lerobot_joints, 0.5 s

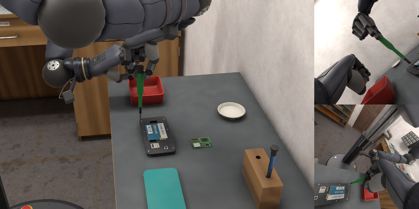R joints 61 21 -83 78 103 -92 -113, 411 -49 1024, -4 8 -100, -98 21 6, 3, tips 16 34 124, 16 59 125, 6 45 63, -10 43 56, -22 42 50. L joints 15 18 -90 84 -79 -97 104, 405 65 962, 84 25 -49, -51 3 -86, 0, tips 21 -44 80, 18 -48 125, 6 -43 74, -10 -40 67, -22 -39 60. Torso joints 920. Base. Camera 509 -868 1489, -6 83 -56, 100 7 -1
{"right_j1.pos": 61.3, "right_j2.pos": 20.7, "right_j3.pos": -83.4, "right_j4.pos": 78.5, "right_j5.pos": 103.3, "right_j6.pos": -92.3, "right_j7.pos": -113.4, "right_grip.pos": 3, "right_thumb_x.pos": 15.9, "right_thumb_y.pos": 34.2, "right_thumb_z.pos": 124.4, "right_index_x.pos": 15.7, "right_index_y.pos": 58.8, "right_index_z.pos": 125.2, "right_middle_x.pos": 6.4, "right_middle_y.pos": 45.0, "right_middle_z.pos": 62.9, "right_ring_x.pos": -10.3, "right_ring_y.pos": 43.0, "right_ring_z.pos": 55.9, "right_little_x.pos": -22.1, "right_little_y.pos": 42.1, "right_little_z.pos": 50.4, "left_j1.pos": 14.6, "left_j2.pos": 18.1, "left_j3.pos": -90.2, "left_j4.pos": 84.1, "left_j5.pos": -79.2, "left_j6.pos": -96.8, "left_j7.pos": 104.1, "left_grip.pos": 0, "left_thumb_x.pos": 20.9, "left_thumb_y.pos": -44.3, "left_thumb_z.pos": 80.4, "left_index_x.pos": 17.6, "left_index_y.pos": -47.9, "left_index_z.pos": 124.6, "left_middle_x.pos": 6.0, "left_middle_y.pos": -43.4, "left_middle_z.pos": 74.3, "left_ring_x.pos": -10.1, "left_ring_y.pos": -39.8, "left_ring_z.pos": 66.6, "left_little_x.pos": -22.3, "left_little_y.pos": -38.7, "left_little_z.pos": 59.9, "t1.pos": 920.1, "forward.pos": 0.0, "left.pos": 0.0, "turn_left.pos": 0.0}

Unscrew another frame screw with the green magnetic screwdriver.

{"right_j1.pos": 50.0, "right_j2.pos": 39.9, "right_j3.pos": -75.8, "right_j4.pos": 103.1, "right_j5.pos": 87.5, "right_j6.pos": -54.9, "right_j7.pos": -56.4, "right_grip.pos": 0, "right_thumb_x.pos": 17.9, "right_thumb_y.pos": 51.7, "right_thumb_z.pos": 118.7, "right_index_x.pos": 18.7, "right_index_y.pos": 40.2, "right_index_z.pos": 117.9, "right_middle_x.pos": 6.3, "right_middle_y.pos": 45.1, "right_middle_z.pos": 63.0, "right_ring_x.pos": -10.6, "right_ring_y.pos": 42.4, "right_ring_z.pos": 55.6, "right_little_x.pos": -21.7, "right_little_y.pos": 42.2, "right_little_z.pos": 50.4, "left_j1.pos": 14.6, "left_j2.pos": 18.1, "left_j3.pos": -90.3, "left_j4.pos": 84.0, "left_j5.pos": -79.2, "left_j6.pos": -96.8, "left_j7.pos": 104.1, "left_grip.pos": 0, "left_thumb_x.pos": 21.0, "left_thumb_y.pos": -44.0, "left_thumb_z.pos": 79.8, "left_index_x.pos": 17.2, "left_index_y.pos": -47.6, "left_index_z.pos": 124.3, "left_middle_x.pos": 6.0, "left_middle_y.pos": -43.2, "left_middle_z.pos": 74.8, "left_ring_x.pos": -10.1, "left_ring_y.pos": -39.9, "left_ring_z.pos": 66.5, "left_little_x.pos": -22.1, "left_little_y.pos": -38.9, "left_little_z.pos": 60.0, "t1.pos": 920.2, "forward.pos": 0.2, "left.pos": -0.1, "turn_left.pos": 0.0}
